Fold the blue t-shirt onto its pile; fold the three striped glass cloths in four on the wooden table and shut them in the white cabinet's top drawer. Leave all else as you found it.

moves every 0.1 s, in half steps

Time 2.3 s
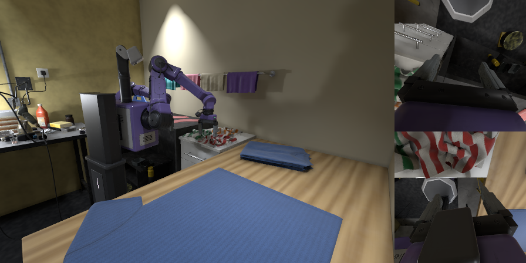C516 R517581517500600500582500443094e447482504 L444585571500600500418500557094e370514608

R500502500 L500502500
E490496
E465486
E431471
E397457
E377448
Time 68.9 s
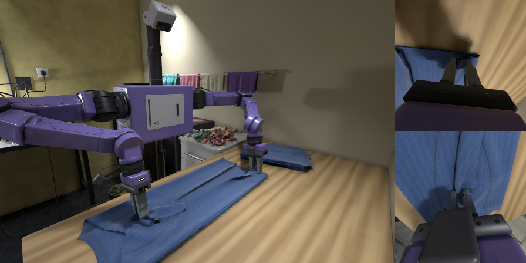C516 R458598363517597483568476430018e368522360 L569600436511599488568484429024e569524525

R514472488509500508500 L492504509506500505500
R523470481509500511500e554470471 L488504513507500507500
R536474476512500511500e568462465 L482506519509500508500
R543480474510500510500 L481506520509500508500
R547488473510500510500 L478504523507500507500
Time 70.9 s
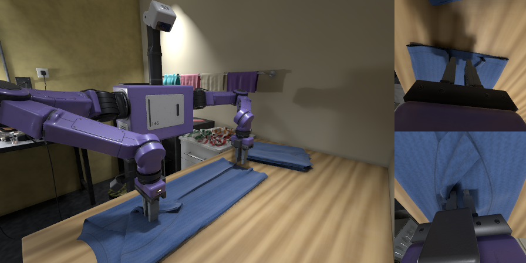C516 R464602366496600504570506428018e389514351 L554596451501600500569499428024e565523534

R449502546510500510500 L493488507
R448500544513500512500e485510505 L493490507
R446498543513500515500 L493492507
R446498543513500515500 L493492507
R445498544515500516500 L493490507
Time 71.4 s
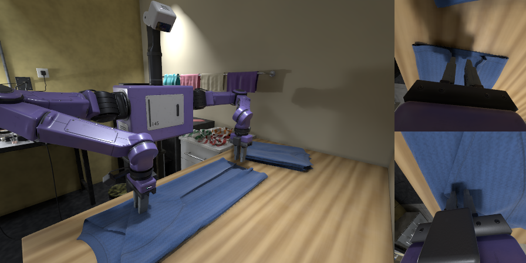C516 R453601375487598513568518429018e383516353 L553593453500600500569499428024e564523536

R446494543518500516500 L492488509
R450486538519500518500 L489484512
R457472531518500516500 L486480515
R468458522515500514500 L485480516
R478450515510500510500 L485482516
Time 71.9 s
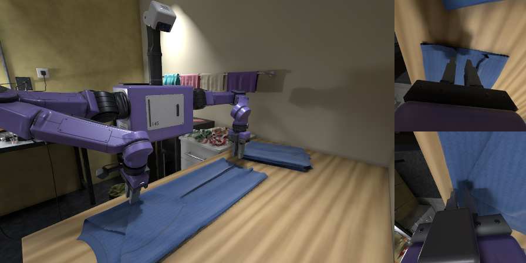C516 R444596382477594525565534432018e378516354 L551590455500600500569499428024e563523538

R488454507506500508500 L488486513
R493464504 L490490510
hold
R499492501
hold
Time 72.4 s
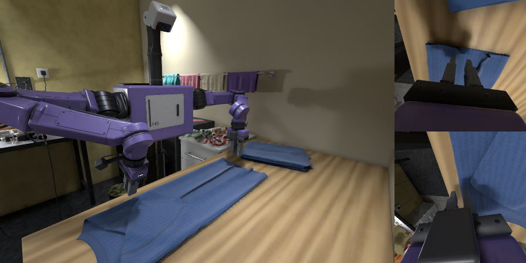C516 R443590382474593527564537433018e377514355 L549588456500600500569500428024e562523540

hold
hold
hold
R497502500
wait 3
R497498500 L499498501
R497490500e508492494 L499490501e507486487
R497474500e508476494 L499474501e507470487
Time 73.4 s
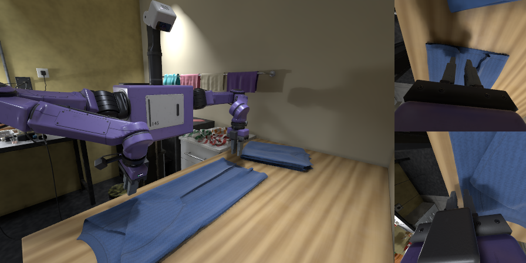C516 R443589382474593527564537433018e377513355 L549587456500600500569500428024e562523540

R497456503e511454494 L497456503e505452489
R497442503e510440495 L497440503e507442490
R497430503e508434497 L497430503e505436491
R496432502e508434497 L499432504e505436489
R497436500e510434495 L500436503e505438489
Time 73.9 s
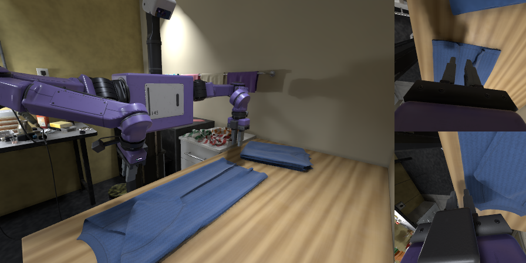C516 R443578382474593526564537433018e376503356 L549575456501600500569499428024e562512540

R496442502e513436495 L499442501e507440487
R499444501e514436494 L499444501e508440486
R497450503e514438494 L497452503e508440486
R499464501e515448492 L497464503e508448486
Re515470492
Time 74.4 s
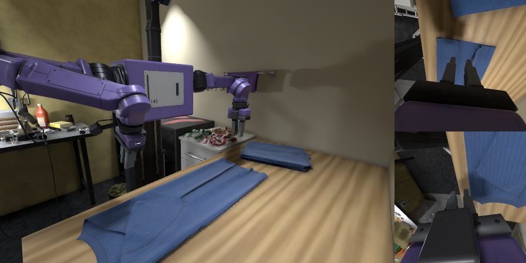C516 R443566382474593527564537433018e377491355 L549563456500600500569500428024e562499540

hold
hold
hold
hold
hold
B500500506
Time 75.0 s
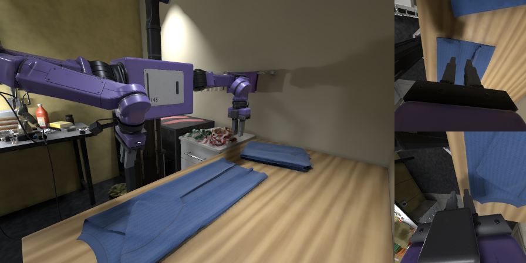C516 R443565382474593527564537433018e377490355 L549563456500600500569500428024e562498540

B500500521
B500500542
L500502506 B500500558
R501500504500498500500 L501502507 B500500564
B500500561
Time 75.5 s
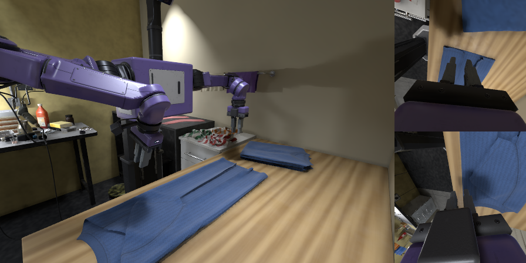C516 R456565383471593523573537443018e394490347 L551563472500600500579500438024e551498557

B500500551
B500500534
R494502499 B500500515
R493502500500502500500 L496500498
hold
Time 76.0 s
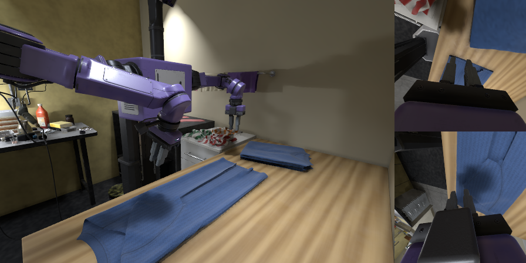C516 R466565385468593519579537451018e408490343 L551563483500600500585499447024e542498568

hold
hold
R498500501
hold
hold
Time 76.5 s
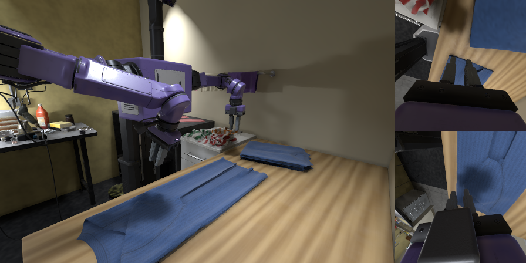C516 R466565385468593520579537451018e407490343 L551563483500600500585500447024e542498567

R515502509499494496528 L494504499500494500522
R537502517497488492500 L492508495500486500500
R569502529497478488500 L487516492500476500500
R594502539496472483500 L486522490500468500500
R610504545496468479500 L485524488500462500500
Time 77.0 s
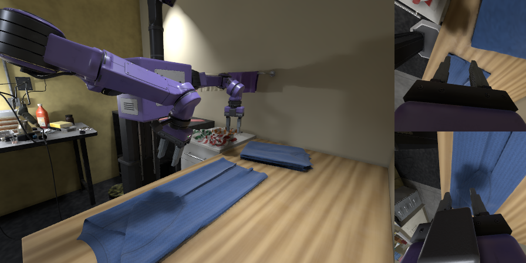C516 R477566389472595514586531460046e420485342 L549565481500600500591500459046e544498566

R613504549495466477500e630484513 L484524486500460500500
R610506548495466477500 L483524485500460500500
R608506549496464476500 L481524486498460501500
R608508549496466476500 L481524486498460501500
R606510550496466476500e601514535 L484524486498460501500
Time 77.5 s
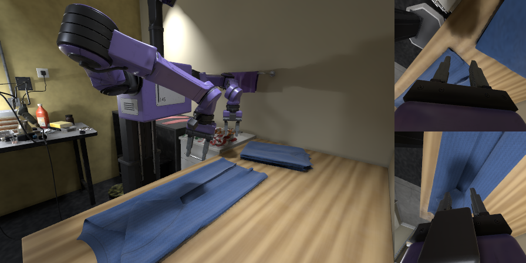C516 R501567399485599505597516483046e445482346 L546570478500600500599500488046e547497561

R605510551495466477500e596518538 L484526486500462500500
R603512552495464477500e586522537 L483526485500462500500
R602512551496464479500e581522540 L483526485500462500500
R600512552498464482500e579530544 L483526485500462500500
R598516551500462488500 L484526486500462500500
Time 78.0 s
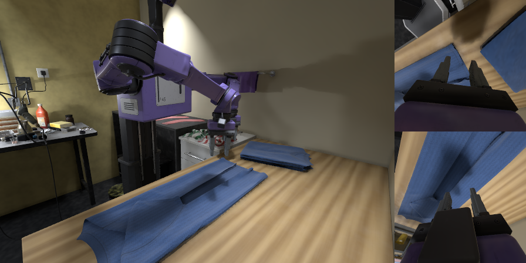C516 R523569409498600500600502508046e464485355 L543575474500600500599500516046e551497556

R596520552500460493500 L486528485500464500500
R596526552499460496500 L487528484500464500500
R596530552501460497500e572552567 L487528484499464498500e521510467
R593536552501460497500e567560571 L487528484499464498500e520512468
R591542553501458497500e565566577 L487528484499466498500
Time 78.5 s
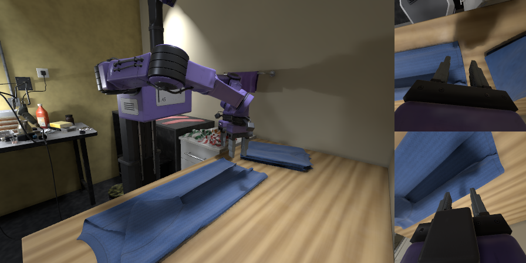C516 R541574419499600500594501534046e480493368 L541581471500600500592500540046e555499550

R589546552501458497500e557568584 L488528482498466501500
R587548553501458497500e554570594 L488528482498466501500
R587552553501460497500 L489530483498464501500
R583552551499460498500 L491528482500466500500
R570546545499466498500 L491524487500470500500
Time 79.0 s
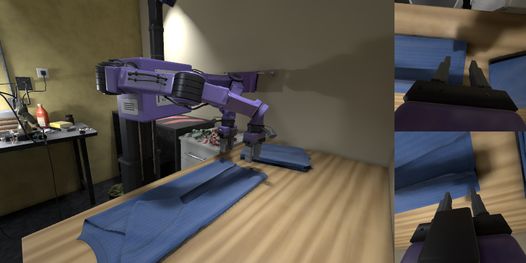C516 R561584430499600500580501560046e491506388 L539587467500600500579500562046e558501544

R552536536501474497500 L492520488500478500500
R527522520499484496500 L494512494500486500500
R510510508
R500502500
hold
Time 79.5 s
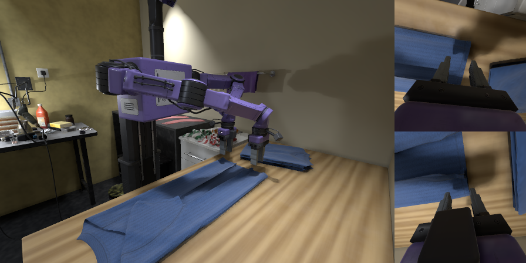C516 R568589435500600500572500570046e494511400 L538589465500600500572500570046e559501540

hold
R498510497 L496512501
R497522492 L491522501
R495538489 L488540500
R497550488 L488552500
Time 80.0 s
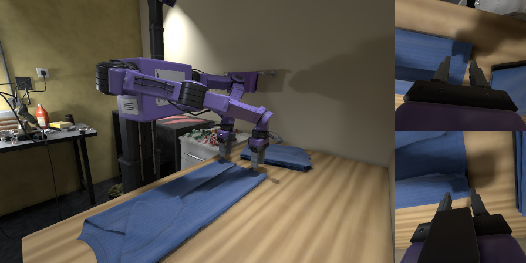C516 R568592434500600500572500570046e493513400 L537592465500600500572500570046e559502539

R496558491 L489560502e503536479
R495560496 L492560503e502534482
R494552499500500500500 L497552502
R494540502 L497542502
R493522500 L498524501
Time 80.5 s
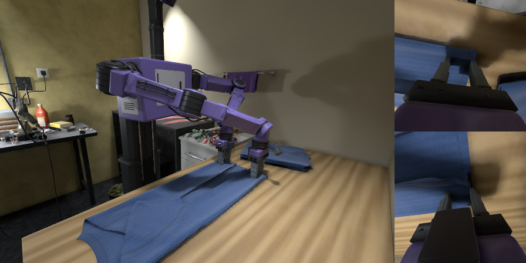C516 R568604433500600500572500570046e493519406 L536604465500600500572500570046e560508536

L498512501
hold
R494504499
hold
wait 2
R493504500500500500497 L498506501500500500497
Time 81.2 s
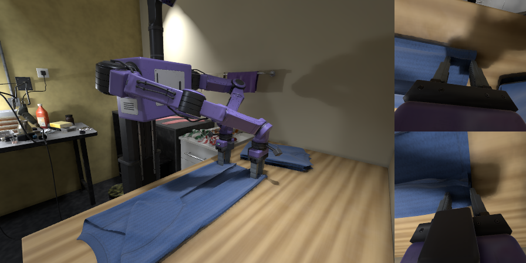C516 R568604433500600500572500570046e492520407 L536604465500600500572500570046e560509536

hold
R494504499500500500497
L498506501498500501497
R494504499500500500497
L498506501498500501497
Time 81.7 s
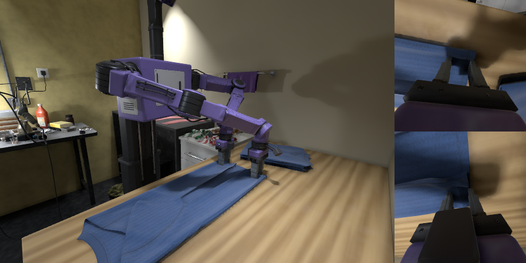C516 R568604433500600500571500570038e492520407 L536604465500600500572500570041e560509536

R493504500500500500497
L498506501500500500497
R492502498500500500497
L497506502500500500497
R494504499500500500497
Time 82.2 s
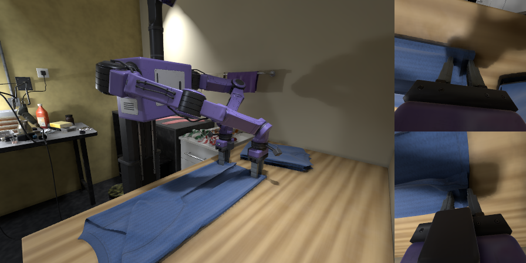C516 R568604433501600500571500570033e492519406 L536604465500600500572500570034e560509536

R494504499 L499506503501500502497
R494504499498500501497 L499506503
L499506503501500502497
R493504500500500500497
L498506501500500500497
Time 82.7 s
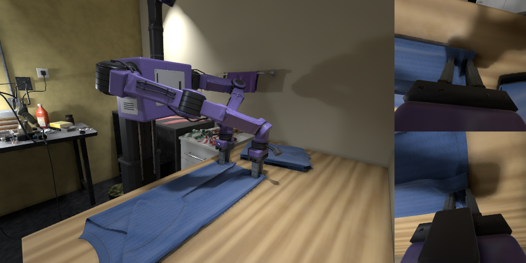C516 R568604433500600500571500570027e493519407 L536604465500600500572500570029e560509536

R493504500500502500497
L498506501500500500497
R494504499499500503497
L499506503500500500497
R494504499500500500497
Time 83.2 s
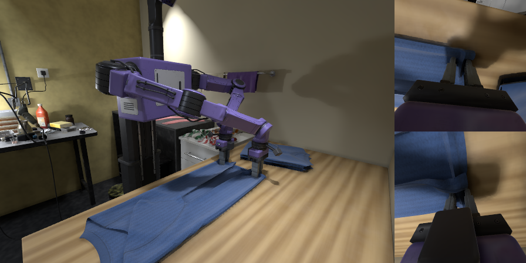C516 R568604433500600500572500570023e493520407 L536604465500600500572500570023e560509536

R493504500500500500500 L499506503500500500497
R493504500500500500497
L498506501501500502497
R493504500500500500497
L499506503500500500497
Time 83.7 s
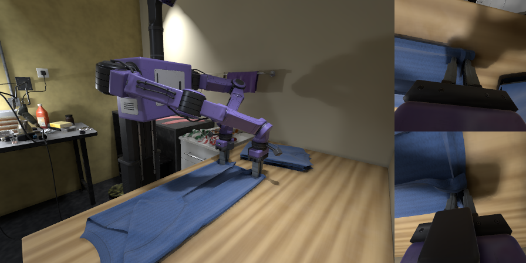C516 R568604433500600500572500570018e493520407 L536604465500600500572500570020e560509535

R493504497500500500497
L498506504500500500497
hold
R493504500500500500497 L499506503501500502497
hold
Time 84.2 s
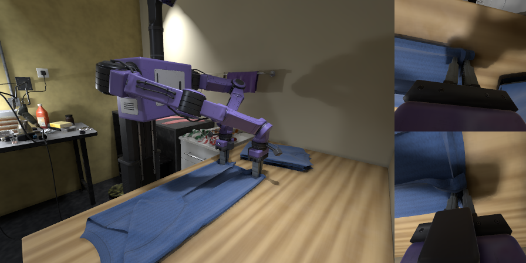C516 R568604433500600500572500570016e493519407 L536604465500600500572500570015e560509536

L498506501500500500497
hold
hold
L499508503500500500497
hold
hold
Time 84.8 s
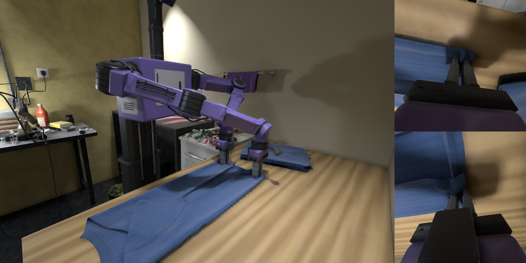C516 R568604433500600500572500570015e493519406 L536604465500600500572500570013e560509536

R494506499500500500492 L497506502501500502494
R494506499500500500492 L498506501501500502494
hold
R493506500500500500495
R493506500500500500495
